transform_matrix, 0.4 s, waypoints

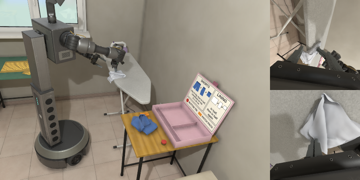R 595 -159 115, 24 15 -96, -80 -54 -28, 2. L 538 -14 150, 59 -66 -47, 32 -35 88, 77. Base. Camera -648 -1544 1049, 64 56 -53, 70 -71 9
right matrix: 0.556 -0.796 0.239 0.595 -0.831 -0.535 0.150 -0.159 0.009 -0.282 -0.959 0.115; gripper: 0.002
left matrix: 0.742 0.316 0.591 0.538 0.670 -0.345 -0.657 -0.014 -0.004 0.884 -0.468 0.150; gripper: 0.077
base: 0.000 0.000 0.000

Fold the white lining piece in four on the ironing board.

right matrix: 0.533 -0.781 0.325 0.585 -0.846 -0.493 0.202 -0.167 0.002 -0.383 -0.924 0.140; gripper: 0.000
left matrix: 0.742 0.316 0.591 0.538 0.670 -0.346 -0.656 -0.014 -0.003 0.884 -0.468 0.150
